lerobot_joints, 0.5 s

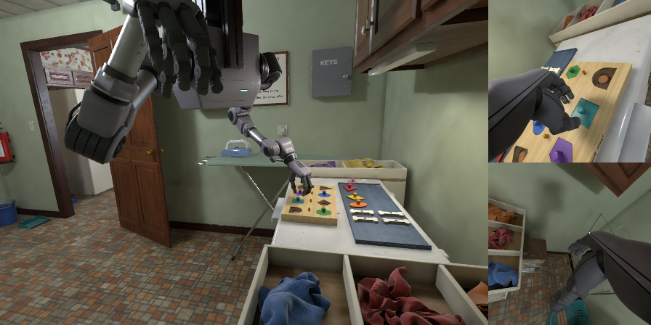R joints 36 42 127 48 -115 26, 486 -387 488, 0 0 -100, 100 0 0, 96, tips 15 -12 123, 26 105 124, 5 106 125, -16 106 122, -40 102 103. L joints -61 11 127 -3 -27 12, 145 300 76, 3 0 -100, -100 2 -3, 37, tips 14 -21 124, 23 -74 125, 5 -73 125, -12 -41 62, -27 -39 56. Torso joints 792. Base. Camera 797 -548 460, -75 62 -22, 64 76 -5
{"right_j1.pos": 35.8, "right_j2.pos": 41.9, "right_j3.pos": 126.8, "right_j4.pos": 47.7, "right_j5.pos": -115.3, "right_j6.pos": 26.3, "right_grip.pos": 100, "right_thumb_x.pos": 15.0, "right_thumb_y.pos": -12.1, "right_thumb_z.pos": 123.1, "right_index_x.pos": 25.9, "right_index_y.pos": 105.4, "right_index_z.pos": 124.4, "right_middle_x.pos": 5.0, "right_middle_y.pos": 106.3, "right_middle_z.pos": 125.3, "right_ring_x.pos": -16.1, "right_ring_y.pos": 106.2, "right_ring_z.pos": 121.7, "right_little_x.pos": -39.7, "right_little_y.pos": 102.0, "right_little_z.pos": 103.2, "left_j1.pos": -61.5, "left_j2.pos": 10.7, "left_j3.pos": 127.2, "left_j4.pos": -2.5, "left_j5.pos": -27.3, "left_j6.pos": 12.2, "left_grip.pos": 39, "left_thumb_x.pos": 14.4, "left_thumb_y.pos": -21.1, "left_thumb_z.pos": 124.1, "left_index_x.pos": 22.9, "left_index_y.pos": -73.7, "left_index_z.pos": 124.7, "left_middle_x.pos": 5.0, "left_middle_y.pos": -73.4, "left_middle_z.pos": 125.1, "left_ring_x.pos": -11.5, "left_ring_y.pos": -41.4, "left_ring_z.pos": 62.5, "left_little_x.pos": -27.3, "left_little_y.pos": -38.7, "left_little_z.pos": 55.7, "t1.pos": 791.9, "forward.pos": 0.0, "left.pos": 0.0, "turn_left.pos": 0.0}

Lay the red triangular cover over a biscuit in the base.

{"right_j1.pos": 35.8, "right_j2.pos": 41.9, "right_j3.pos": 126.8, "right_j4.pos": 47.7, "right_j5.pos": -115.3, "right_j6.pos": 26.3, "right_grip.pos": 100, "right_thumb_x.pos": 15.0, "right_thumb_y.pos": -12.0, "right_thumb_z.pos": 123.1, "right_index_x.pos": 25.9, "right_index_y.pos": 105.4, "right_index_z.pos": 124.4, "right_middle_x.pos": 5.0, "right_middle_y.pos": 106.3, "right_middle_z.pos": 125.3, "right_ring_x.pos": -16.1, "right_ring_y.pos": 106.2, "right_ring_z.pos": 121.8, "right_little_x.pos": -39.7, "right_little_y.pos": 102.0, "right_little_z.pos": 103.2, "left_j1.pos": -61.1, "left_j2.pos": 35.9, "left_j3.pos": 119.1, "left_j4.pos": -27.8, "left_j5.pos": -35.7, "left_j6.pos": 80.7, "left_grip.pos": 40, "left_thumb_x.pos": 15.4, "left_thumb_y.pos": -20.5, "left_thumb_z.pos": 124.1, "left_index_x.pos": 22.7, "left_index_y.pos": -74.2, "left_index_z.pos": 124.7, "left_middle_x.pos": 5.0, "left_middle_y.pos": -73.5, "left_middle_z.pos": 125.1, "left_ring_x.pos": -11.5, "left_ring_y.pos": -40.1, "left_ring_z.pos": 65.4, "left_little_x.pos": -27.4, "left_little_y.pos": -38.0, "left_little_z.pos": 58.8, "t1.pos": 791.9, "forward.pos": -0.1, "left.pos": 0.1, "turn_left.pos": 0.0}
